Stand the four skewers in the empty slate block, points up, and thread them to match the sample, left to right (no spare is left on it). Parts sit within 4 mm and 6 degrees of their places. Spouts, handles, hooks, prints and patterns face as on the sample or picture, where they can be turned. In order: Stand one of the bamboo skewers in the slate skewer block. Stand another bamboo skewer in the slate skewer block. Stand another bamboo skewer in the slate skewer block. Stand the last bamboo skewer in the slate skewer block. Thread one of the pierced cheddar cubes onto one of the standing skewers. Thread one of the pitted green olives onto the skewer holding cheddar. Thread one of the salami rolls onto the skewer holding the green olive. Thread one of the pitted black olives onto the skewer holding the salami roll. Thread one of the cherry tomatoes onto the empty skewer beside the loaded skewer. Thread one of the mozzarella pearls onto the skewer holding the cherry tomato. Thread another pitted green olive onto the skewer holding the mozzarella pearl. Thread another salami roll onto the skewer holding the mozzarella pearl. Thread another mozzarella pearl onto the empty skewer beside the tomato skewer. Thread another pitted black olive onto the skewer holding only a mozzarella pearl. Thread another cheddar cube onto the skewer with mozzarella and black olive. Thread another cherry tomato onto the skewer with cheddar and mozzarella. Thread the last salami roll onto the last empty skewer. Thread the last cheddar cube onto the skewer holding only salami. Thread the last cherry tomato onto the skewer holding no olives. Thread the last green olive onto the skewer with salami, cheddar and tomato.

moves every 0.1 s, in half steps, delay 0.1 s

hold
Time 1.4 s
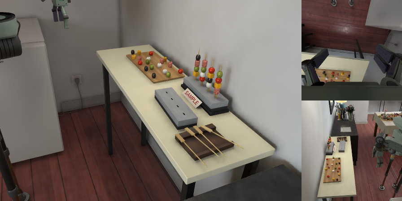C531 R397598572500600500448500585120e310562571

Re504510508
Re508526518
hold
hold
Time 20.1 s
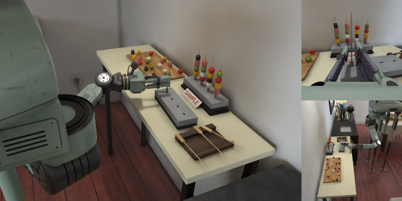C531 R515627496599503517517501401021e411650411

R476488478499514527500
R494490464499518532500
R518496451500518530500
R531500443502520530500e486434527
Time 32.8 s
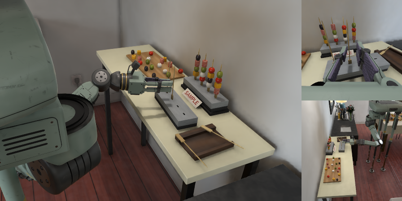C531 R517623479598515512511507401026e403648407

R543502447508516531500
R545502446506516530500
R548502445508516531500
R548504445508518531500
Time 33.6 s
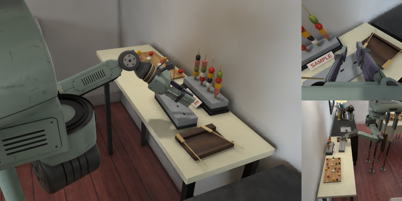C531 R537625456582556492480516403026e408619426

R546502449510524525500
R544504450511524523500
R544504450511524523500
R545504452511524523500
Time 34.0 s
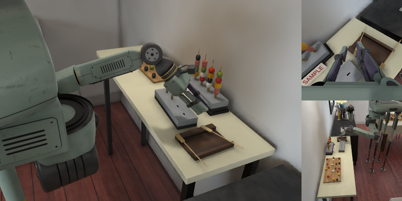C531 R547626445568571483459518410026e421606436

R542506456511524521500
R539508457511526521500
R538510459510526521500
R534512465510524519500
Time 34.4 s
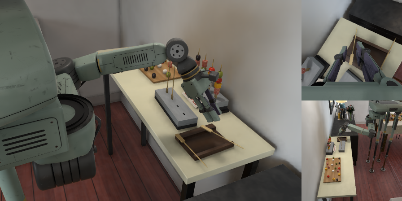C531 R556627435552583478441517421026e437597441

R523514477509520512500
R512514491506512506500
R504510499503506503500
hold
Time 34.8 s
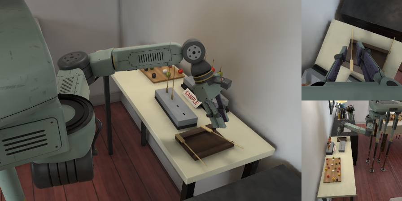C531 R560630433544587477432516429026e444594443

R501502498
hold
hold
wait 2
R500504500504500506491
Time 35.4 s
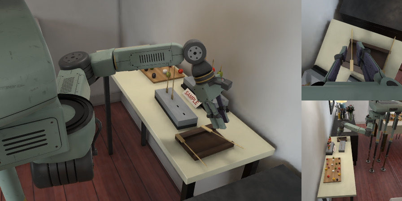C531 R560630432544587477431516429026e444594443

R502508501509498510500
R504516499515496516500
R504522501520496520500
R504524499523496523500
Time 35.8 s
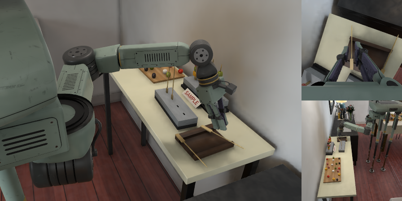C531 R560633432534593487431516429017e450587443

R504524499525494526500
R506524500525494526500
R506528502523494523500
R504530501519496518500
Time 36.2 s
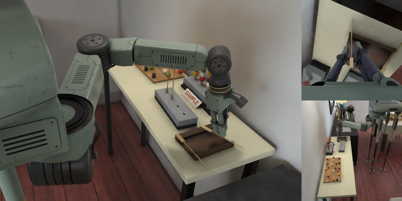C531 R562639432516599505431515429017e462578441

R503530503513496511500
R503526503506498506500
R503520503
R502512501
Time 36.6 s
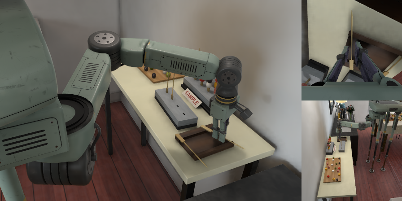C531 R562645433510599511431515429017e467578441

hold
hold
R500500500500500500483
hold
hold
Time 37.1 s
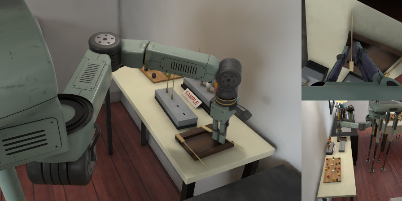C531 R562645433510599511431515429014e467578441

hold
hold
hold
hold
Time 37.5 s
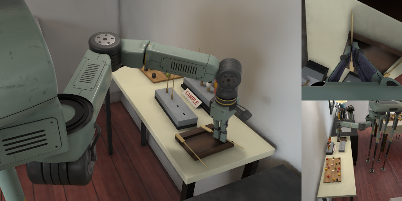C531 R562645433510599511431515429002e467578441

hold
hold
hold
Re499508502
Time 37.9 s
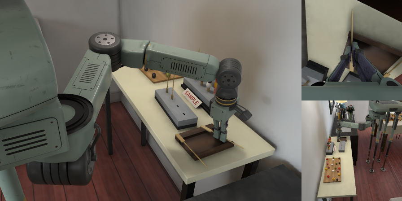C531 R562645433510599511431515429002e467578441

Re498526506
Re502538507
R500498500e502542507
R500488500501498498500e499524504
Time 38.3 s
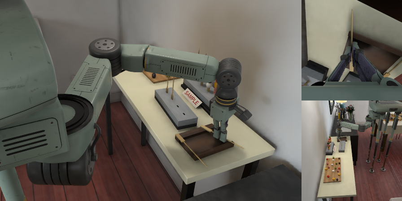C531 R562645433510599511431515429002e467585442

R500476500499496496500
R500460500498488489500
R497450501494478481500
R494450504494472476500
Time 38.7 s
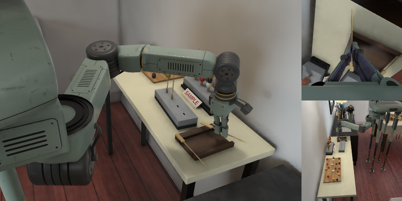C531 R562637433518598511440519423002e463584443

R492454505494472475500
R488462510497472473500
R484470515497472473500
R480476520498474471500
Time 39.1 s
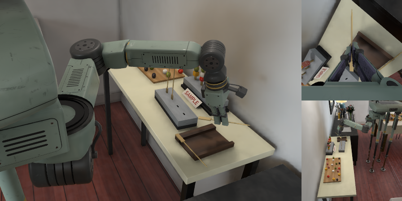C531 R559629435534593514462527411002e450584442

R479478522498476471500
R476482525499476472500
R473484526499476472500
R470486530500478470500
